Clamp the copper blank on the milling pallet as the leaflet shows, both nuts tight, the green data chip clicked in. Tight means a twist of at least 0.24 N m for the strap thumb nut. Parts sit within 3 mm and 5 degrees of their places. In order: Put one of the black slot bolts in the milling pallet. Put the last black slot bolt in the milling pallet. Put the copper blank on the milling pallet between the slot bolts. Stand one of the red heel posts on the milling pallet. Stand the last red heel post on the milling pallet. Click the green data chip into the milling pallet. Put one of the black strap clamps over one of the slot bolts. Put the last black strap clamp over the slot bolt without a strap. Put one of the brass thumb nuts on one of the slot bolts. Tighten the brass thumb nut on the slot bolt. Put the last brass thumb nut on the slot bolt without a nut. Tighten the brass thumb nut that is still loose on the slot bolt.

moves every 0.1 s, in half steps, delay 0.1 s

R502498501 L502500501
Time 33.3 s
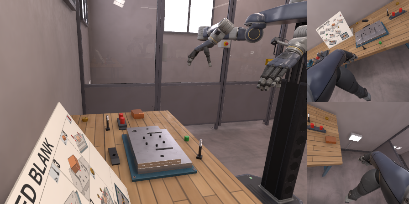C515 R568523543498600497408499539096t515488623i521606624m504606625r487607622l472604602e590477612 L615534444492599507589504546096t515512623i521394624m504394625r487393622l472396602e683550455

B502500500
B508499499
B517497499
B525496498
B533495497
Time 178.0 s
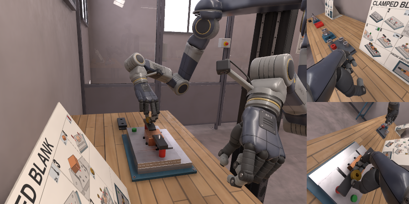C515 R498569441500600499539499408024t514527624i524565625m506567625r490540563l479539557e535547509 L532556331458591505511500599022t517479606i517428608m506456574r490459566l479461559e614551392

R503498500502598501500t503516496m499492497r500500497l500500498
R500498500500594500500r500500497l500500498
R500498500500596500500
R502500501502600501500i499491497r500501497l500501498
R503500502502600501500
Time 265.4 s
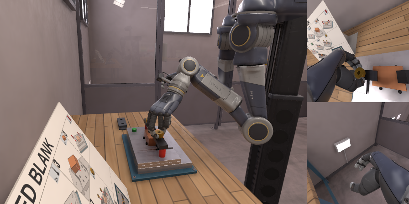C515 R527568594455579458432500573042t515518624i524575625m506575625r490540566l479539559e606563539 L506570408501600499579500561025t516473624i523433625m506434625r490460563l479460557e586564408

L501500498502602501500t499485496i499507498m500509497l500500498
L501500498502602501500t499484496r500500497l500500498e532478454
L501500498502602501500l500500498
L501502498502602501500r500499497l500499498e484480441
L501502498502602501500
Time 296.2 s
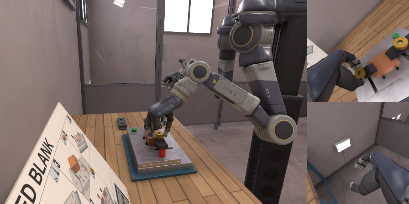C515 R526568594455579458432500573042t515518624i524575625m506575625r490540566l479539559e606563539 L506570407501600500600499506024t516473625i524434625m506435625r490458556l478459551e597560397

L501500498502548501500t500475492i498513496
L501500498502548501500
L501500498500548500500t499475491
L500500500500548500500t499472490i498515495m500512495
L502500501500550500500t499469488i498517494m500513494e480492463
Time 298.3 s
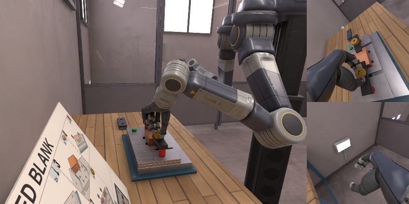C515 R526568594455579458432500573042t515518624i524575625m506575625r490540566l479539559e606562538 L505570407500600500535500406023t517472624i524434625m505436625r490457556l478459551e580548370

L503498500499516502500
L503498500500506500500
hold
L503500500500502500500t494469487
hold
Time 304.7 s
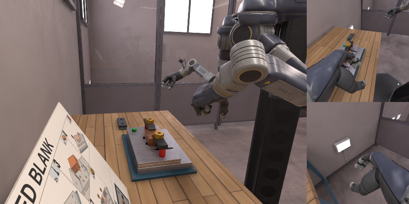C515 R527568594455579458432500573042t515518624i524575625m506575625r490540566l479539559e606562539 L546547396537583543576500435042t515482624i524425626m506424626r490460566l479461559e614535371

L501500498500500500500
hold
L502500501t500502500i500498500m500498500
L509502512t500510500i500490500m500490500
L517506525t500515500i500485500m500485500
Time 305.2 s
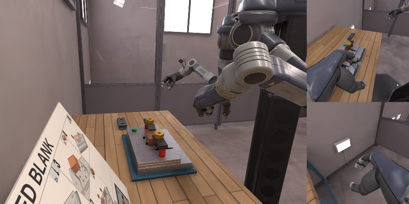C515 R526568594455579458432500573042t515518624i524575625m506575625r490540566l479539559e606562538 L547548396537582544576500436044t515482624i524424626m506423626r490460566l479461559e616535372

L524510538t500513500
L530512547e541492532
L534514552e548484536
L534514552
L528510543
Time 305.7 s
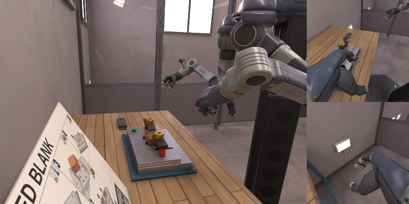C515 R526568594455579458432500573042t515518624i524575625m506575625r490540566l479539559e606562538 L554551407537582543576500436073t515497625i524410626m506409626r490460566l479461559e624535380

L521508533
L513504517
hold
L501500498
hold
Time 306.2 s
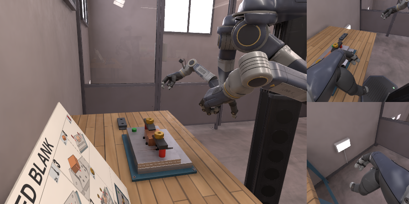C515 R527568594455579458432500573042t515518624i524575625m506575625r490540566l479539559e606562539 L558552414537582543577500436073t515497625i524410626m506409626r490460566l479461559e629535388

hold
hold
hold
hold
hold
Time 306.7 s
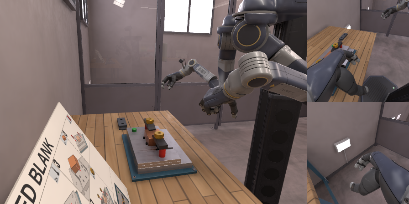C515 R527568594455579458432500573042t515518624i524575625m506575625r490540566l479539559e606562539 L558552414537582543576500436073t515497625i524410626m506409626r490460566l479461559e628535388

hold
hold
hold
hold
hold
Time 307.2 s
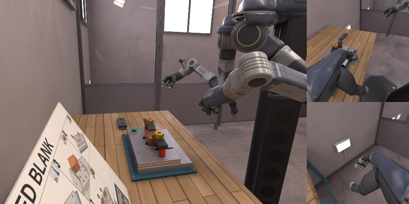C515 R527568594455579458432500573042t515518624i524575625m506575625r490540566l479539559e606562539 L558552414537582543576500436073t515497625i524410626m506409626r490460566l479461559e628535388

done
